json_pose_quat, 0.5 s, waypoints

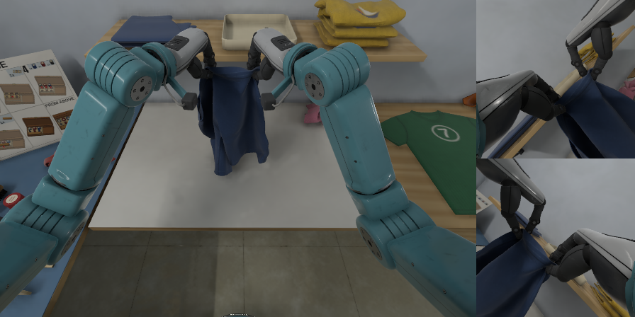R 601 -35 362, 59 27 -77, 69 33 64, 0, tips 15 33 123, 22 47 125, 5 46 124. L 600 63 362, 58 -27 -77, -69 32 -64, 0, tips 16 -36 124, 21 -48 125, 6 -47 125. Base. Head 0 50. Camera 131 0 605, 65 0 -76, 0 -100 0
{"right": {"position": [0.601, -0.035, 0.362], "rotation": [0.187, 0.504, 0.793, 0.287], "gripper": 0.000, "thumb": [0.015, 0.033, 0.123], "index": [0.022, 0.047, 0.125], "middle": [0.005, 0.046, 0.124]}, "left": {"position": [0.600, 0.063, 0.362], "rotation": [0.184, -0.505, 0.793, -0.288], "gripper": 0.000, "thumb": [0.016, -0.036, 0.124], "index": [0.021, -0.048, 0.125], "middle": [0.006, -0.047, 0.125]}, "base": [0.000, 0.000, 0.000], "head": [-0.001, 0.867]}

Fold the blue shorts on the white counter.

{"right": {"position": [0.600, -0.035, 0.362], "thumb": [0.017, 0.054, 0.116], "index": [0.019, 0.031, 0.117], "middle": [0.005, 0.041, 0.121]}, "left": {"thumb": [0.017, -0.059, 0.115], "index": [0.019, -0.033, 0.118], "middle": [0.005, -0.041, 0.121]}, "head": [-0.001, 0.864]}
